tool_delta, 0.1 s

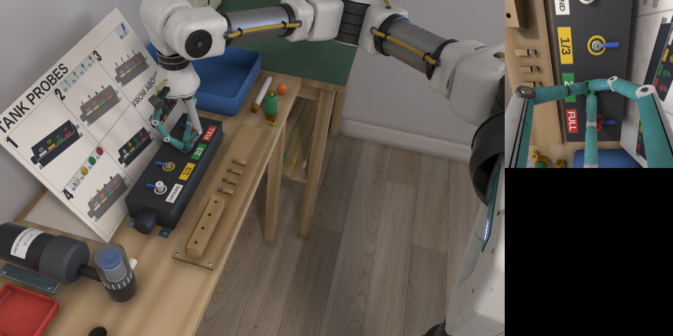R -137 663 686, 0 100 0, -65 0 76, 8, tips 0 -10 199, 11 0 199, -6 8 199. Base. Camera 741, 1 73 68, 100 -1 0

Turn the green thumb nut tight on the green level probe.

R499501499500500500505t501516494i473504491m510475491 B500500500
